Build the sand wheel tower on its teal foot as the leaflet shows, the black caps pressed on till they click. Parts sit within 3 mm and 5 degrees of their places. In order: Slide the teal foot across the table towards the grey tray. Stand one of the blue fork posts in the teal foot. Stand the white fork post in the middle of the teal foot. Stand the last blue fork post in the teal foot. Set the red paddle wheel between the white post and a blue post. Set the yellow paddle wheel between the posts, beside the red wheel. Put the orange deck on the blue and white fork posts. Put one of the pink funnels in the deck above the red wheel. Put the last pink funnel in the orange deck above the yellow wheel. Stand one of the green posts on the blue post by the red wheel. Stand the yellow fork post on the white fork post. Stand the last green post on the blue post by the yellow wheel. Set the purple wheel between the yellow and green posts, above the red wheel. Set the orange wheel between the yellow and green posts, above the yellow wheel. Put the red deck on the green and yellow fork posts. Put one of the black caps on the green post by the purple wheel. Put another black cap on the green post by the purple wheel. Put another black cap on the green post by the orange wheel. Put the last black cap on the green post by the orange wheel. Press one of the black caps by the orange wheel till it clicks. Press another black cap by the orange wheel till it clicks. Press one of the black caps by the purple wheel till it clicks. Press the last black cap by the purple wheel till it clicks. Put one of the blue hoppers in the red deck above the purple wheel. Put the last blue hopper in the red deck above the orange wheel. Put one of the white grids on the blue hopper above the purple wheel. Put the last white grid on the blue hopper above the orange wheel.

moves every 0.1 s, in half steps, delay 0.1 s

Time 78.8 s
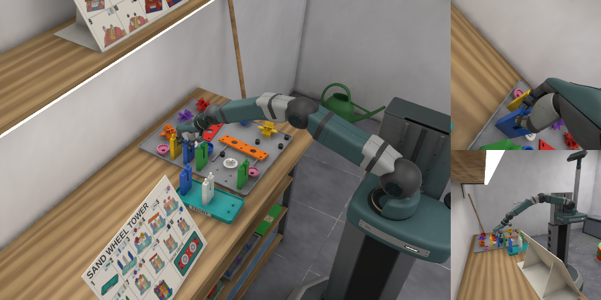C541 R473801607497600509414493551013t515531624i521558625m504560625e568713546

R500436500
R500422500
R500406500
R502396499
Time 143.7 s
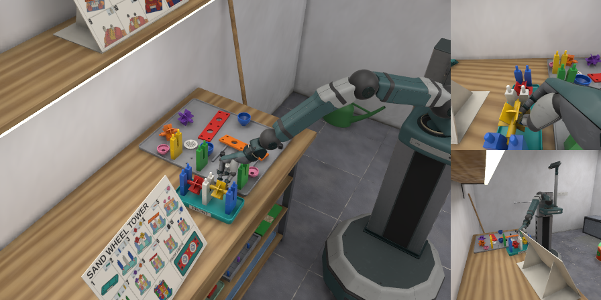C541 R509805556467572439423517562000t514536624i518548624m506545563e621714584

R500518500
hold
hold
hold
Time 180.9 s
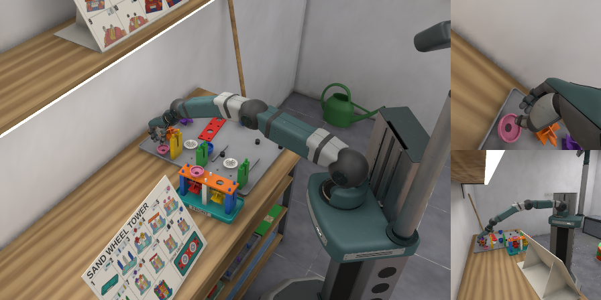C541 R444814626500600500421500562015t515532625i521561625m504562626e533728560

R498526499
R498530499
R500528500
R500516500
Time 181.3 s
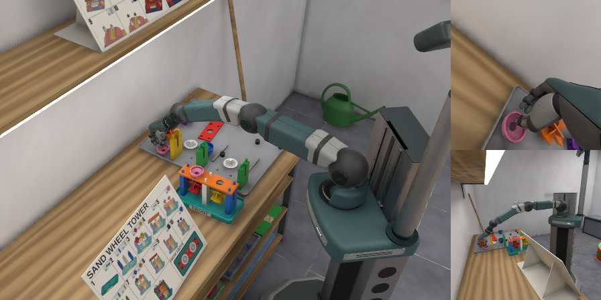C541 R444819626500600500421500562015t515532625i521561625m504562626e533732561

hold
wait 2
Rt500506500i500496500m500495500
hold
Rt500506500i500495500m500494500
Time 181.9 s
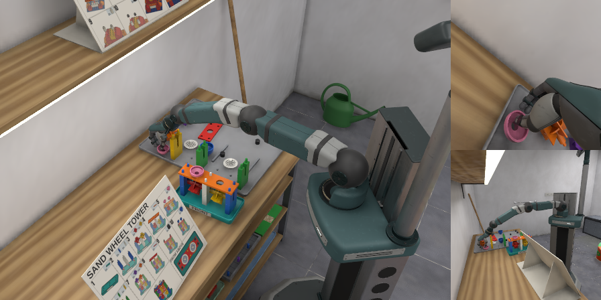C541 R444820626500600500421500562013t515533625i521561625m504561626e533734561

Rt500506500i500495500m500494500
Rt500505500i500495500m500494500
Rt500505500i500495500
R500488500t500504499i500498499m500499499
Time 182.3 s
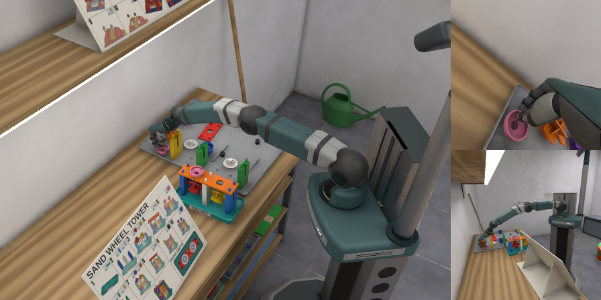C541 R444820626500600500421500562000t515540625i521554626m504553626e533734561

R500468500t501508497i500497498m500499498
R500448500t501511495i499495497m500497497
R501432498t501511496i499494498m500496498
R501418498i499493498
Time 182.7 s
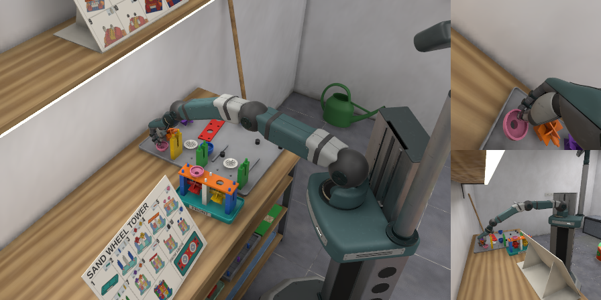C541 R444813626500600500421500562000t515542624i521554625m504553625e533725560

R500402500t501509497
R506398500
R514404501
R534424500500504500500
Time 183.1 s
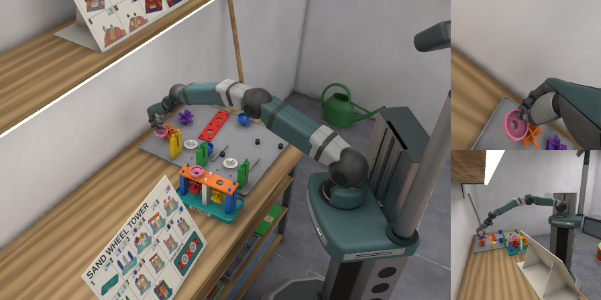C541 R444795626500600500421500562000t515542624i521554625m504552625e535714559

R563452503500506500500
R589474502500508500500
R603486501498510499500
R607490496498512499500
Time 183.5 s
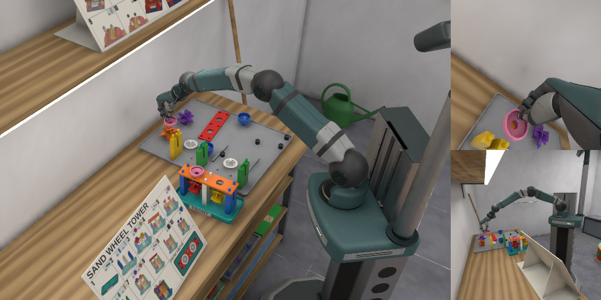C541 R456783626499600501424499565000t515542624i521554625m504552625e543696557

R609490495498512499500
R606492492499510497500
R601492490499510497500
R587494491500510500500
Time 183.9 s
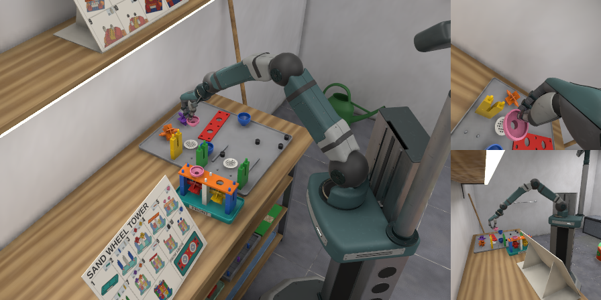C541 R481781625500600500430500572000t515542624i521554625m504552625e556678553

R565496493500508500500
R538498496
R516500498
hold
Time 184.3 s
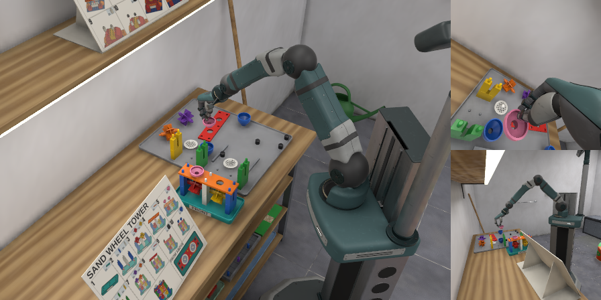C541 R492780623499600501434499575000t515542624i521554625m504552625e561673552

R502500501
hold
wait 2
R501500503
hold
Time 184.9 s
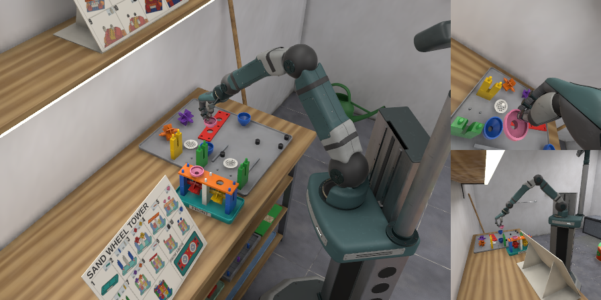C541 R493780623500600500434499575000t515542624i521554625m504552625e561673552

hold
hold
B498500503
B492500512
Rt500510496i500493497m501498499 B484500523
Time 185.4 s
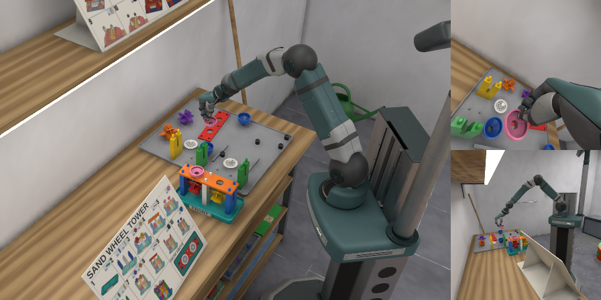C541 R493780623500600500433500575000t515542624i521554625m504552625e561673552

R503498499 B476499532
R503498499 B468499539
B462499547
R501500498 B457499556
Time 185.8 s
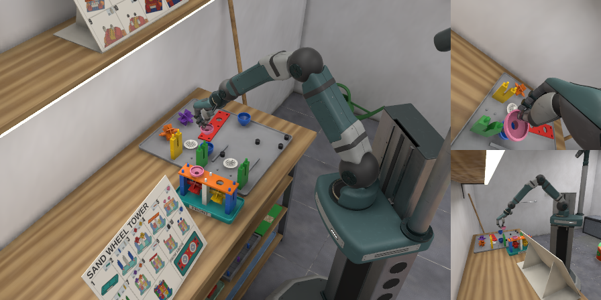C541 R489780609500600500425500566000t515542624i522553625m505553625e566673547

B454498564
B451498569
R500500500 B450498572
B450498573
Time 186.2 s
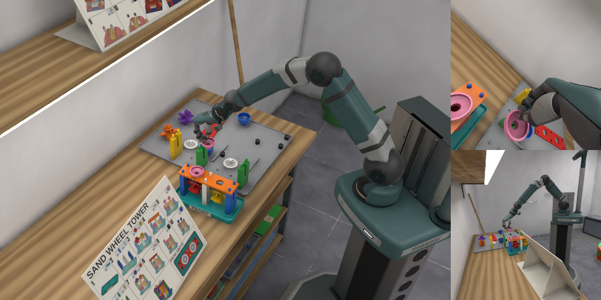C541 R491780588500600500413500550000t515542624i522553625m505553625e578673542

B453498572
B456498567
B461499560
B466499551
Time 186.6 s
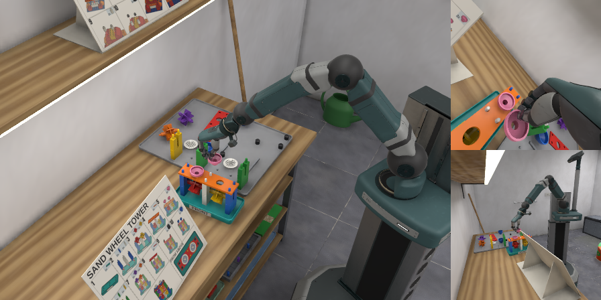C541 R498780562499600500404499528000t515542624i522553625m505553625e595673538

Rt501510497m500497499 B473500542
R497500499 B481500531
R498500501 B490500519
hold
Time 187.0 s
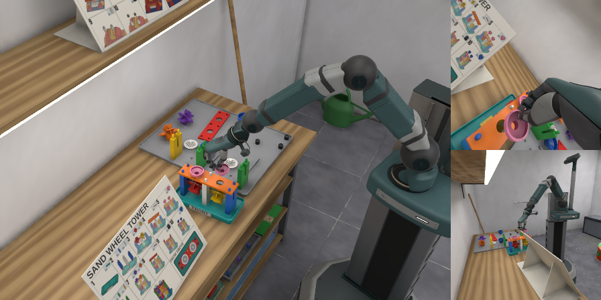C541 R503780553499600500402499518000t515542624i522553625m505553625e601673538

R498502501
hold
hold
hold
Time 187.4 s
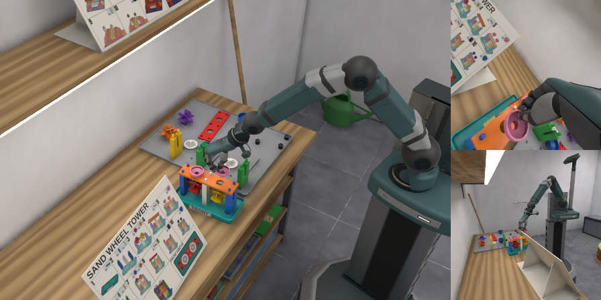C541 R503780552500600500401500517000t515542624i522553625m505553626e601673538

hold
hold
hold
R498502504498504501500t502510496m500496498
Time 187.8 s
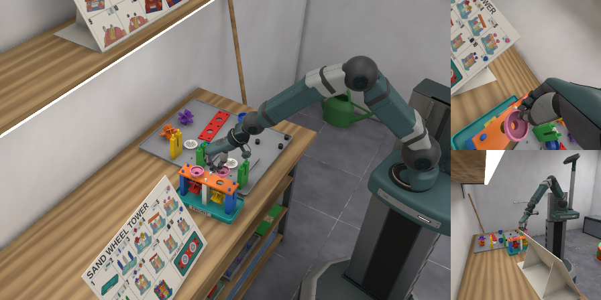C541 R503780551500600500401500517000t515542624i522553625m505553626e601673538

R494506506495510503500
R493518508490514503500
R493528508490514503500
R494530506
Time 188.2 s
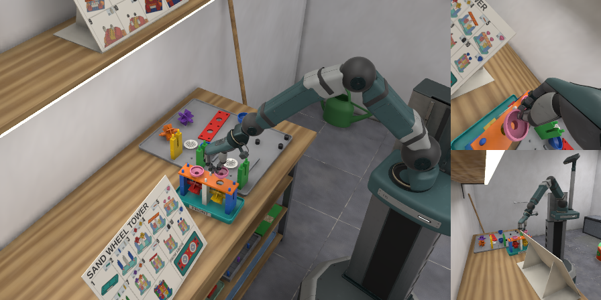C541 R502784552497600495403499525000t515542624i522553625m504552625e599675539

R497526502498504501500
R498516501
R501508502
R500502500
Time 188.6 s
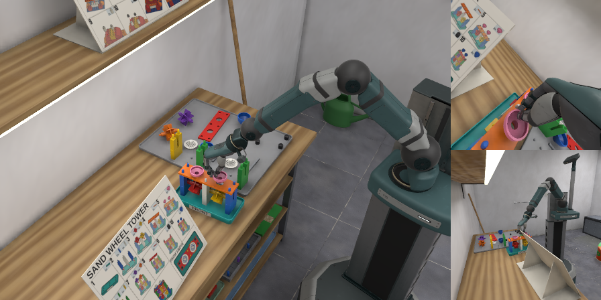C541 R502788553497600494404499527000t515542624i522553625m504552625e597678540

hold
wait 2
R502502499503498501500
R502504499504494500500
R500504500504494500500
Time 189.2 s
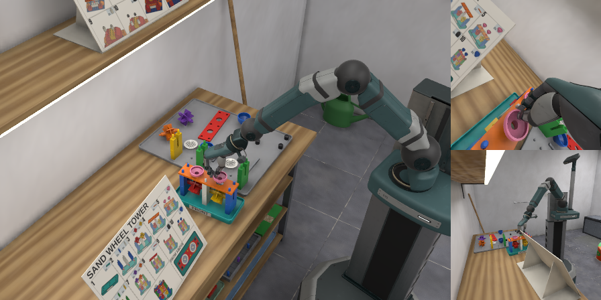C541 R502788553497600495403498526000t515542624i522553625m504552625e597678540

R500502500503494498500
R500502500
R500504500
R500510500
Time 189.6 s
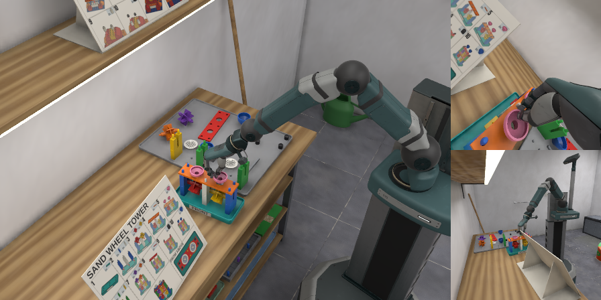C541 R502789553498600497403499523000t515542624i522553625m504552625e597678540

R500516500
R502518499
R502516499
R502510499
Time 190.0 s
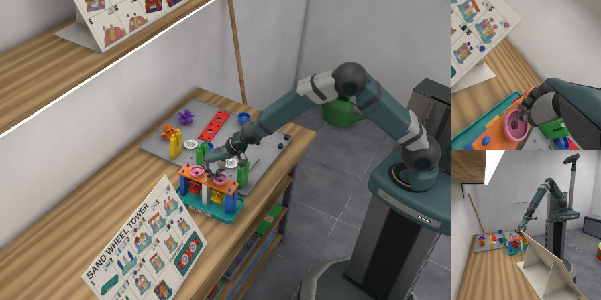C541 R502792553498600497403499523000t515542624i522553625m504552625e595680540

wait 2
Rt501505499i499497499m500498500
Rt500499500i500499500m500499500
Rt500498500i500502500m500502500
Rt500496500i500504500m500505500
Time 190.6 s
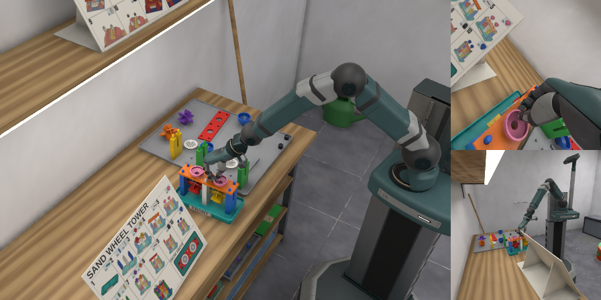C541 R502793553498600497403499523000t515540624i522554625m504553626e595680540

Rt500494500i500507500m500509500
Rt500494500i500507500m500507500
Ri500503500m500503500
hold
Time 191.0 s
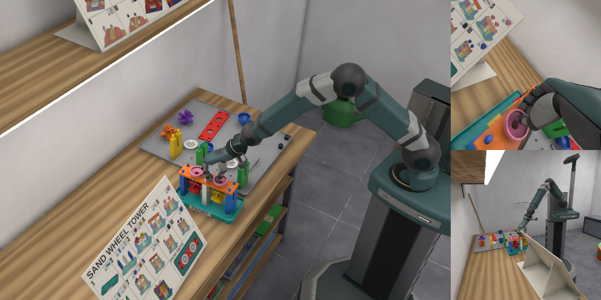C541 R502793553498600497403499523012t515534624i521561625m504561625e595680540

R500490500
R500472500
R504460502
R510458510498504501500
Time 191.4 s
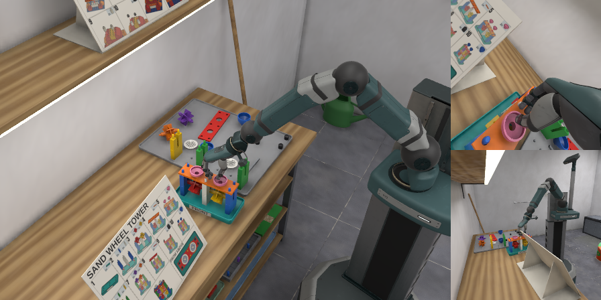C541 R502788553498600497403499523012t515533624i521560625m504560625e597677539

R525468523498508501500
R546486540496514500500
R565496553496520500500
R576500560494522501500
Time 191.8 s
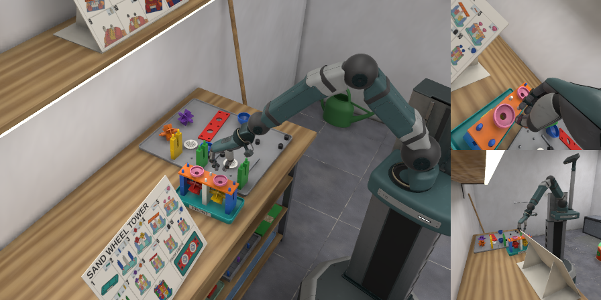C541 R509784559497600495405498530012t515533624i521560625m504560625e602673541

R580500558494524501500
R579500554494524501500
R570500545496520500500
R551502533497514499500
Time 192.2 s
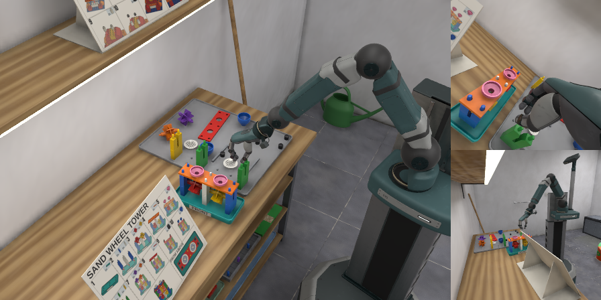C541 R527784571494599491412499547012t515533624i521560625m504560625e612666545

R530500520497508499500
R513500511
hold
hold
